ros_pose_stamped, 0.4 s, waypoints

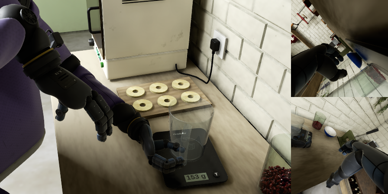R 408 72 282, 0 0 -100, 100 0 0, 83, tips 17 -11 104, 26 92 107, 7 92 107. L 536 273 82, 97 26 -1, -25 96 9, 25, tips 17 -19 105, 26 -60 106, 7 -60 106. Camera 723 -287 655, -38 74 -56, 89 46 1
right_pose: {position: {x: 0.4077, y: 0.0718, z: 0.2820}, orientation: {x: -0.707, y: -0.707, z: 0.002, w: 0.000}}
right_gripper: {position: 0.0826}
right_thumb: {thumb_x: 0.0167, thumb_y: -0.0108, thumb_z: 0.1042}
right_index: {index_x: 0.0263, index_y: 0.0917, index_z: 0.1066}
right_middle: {middle_x: 0.0072, middle_y: 0.0917, middle_z: 0.1066}
left_pose: {position: {x: 0.5360, y: 0.2730, z: 0.0819}, orientation: {x: -0.059, y: 0.709, z: 0.122, w: 0.692}}
left_gripper: {position: 0.0254}
left_thumb: {thumb_x: 0.0171, thumb_y: -0.0187, thumb_z: 0.1052}
left_index: {index_x: 0.0263, index_y: -0.0596, index_z: 0.1065}
left_middle: {middle_x: 0.0072, middle_y: -0.0596, middle_z: 0.1065}

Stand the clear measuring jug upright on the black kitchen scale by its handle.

right_pose: {position: {x: 0.4074, y: 0.0717, z: 0.2822}, orientation: {x: -0.707, y: -0.707, z: 0.001, w: 0.000}}
left_pose: {position: {x: 0.4896, y: 0.2549, z: 0.0933}, orientation: {x: -0.059, y: 0.709, z: 0.122, w: 0.692}}
left_gripper: {position: 0.0355}
left_thumb: {thumb_x: 0.0171, thumb_y: -0.0140, thumb_z: 0.1053}
left_index: {index_x: 0.0263, index_y: -0.0658, index_z: 0.1065}
left_middle: {middle_x: 0.0072, middle_y: -0.0663, middle_z: 0.1061}
